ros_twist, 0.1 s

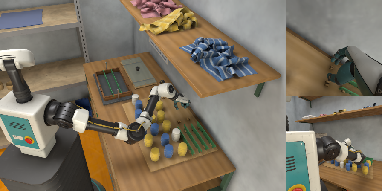R 457 -692 105, 5 -8 -100, 52 -85 9, 34, tips 16 22 125, 24 72 125, 6 71 125, -10 40 66, -21 39 60. Base. Camera -634 -690 1116, 74 16 -65, 22 -98 0

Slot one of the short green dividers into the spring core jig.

twist: {linear: {x: -0.112, y: -0.205, z: -0.003}, angular: {x: -0.02, y: 0.01, z: 0.03}}
gripper: {position: 0.035}
thumb: {thumb_x: 0.000, thumb_y: 0.000, thumb_z: 0.000}
index: {index_x: 0.000, index_y: 0.000, index_z: 0.000}
middle: {middle_x: 0.000, middle_y: 0.000, middle_z: 0.000}
ring: {ring_x: 0.000, ring_y: 0.000, ring_z: 0.000}
little: {little_x: 0.000, little_y: 0.000, little_z: 0.000}
cmd_vel: {linear: {x: 0.000, y: 0.000}, angular: {z: 0.00}}
